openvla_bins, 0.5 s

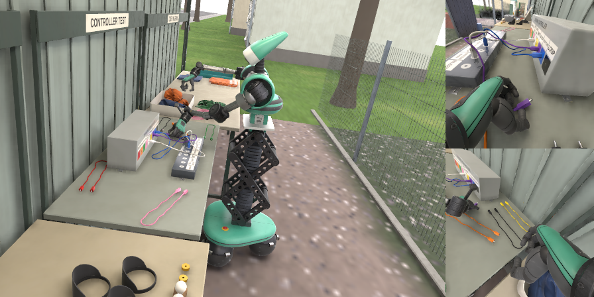R -263 -422 2659, 1 99 12, -88 6 -47, 16, tips 17 25 107, 17 68 108, 6 44 75, -10 41 66, -21 39 60. L -355 -87 2333, -74 67 7, -27 -38 88, 17, tips 17 -24 106, 17 -70 108, 6 -43 74, -10 -41 66, -21 -39 60. Base. Camera 1646, 13 -92 -36

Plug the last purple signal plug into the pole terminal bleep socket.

128 128 128 128 128 128 42 128 128 128 128 128 128 128 128 128 128 128 128 128 128 128 123 132 128 128 128 128 46 128 128 128 128 128 128 128 128 128 128 128 128 128 128 128 128 128 128
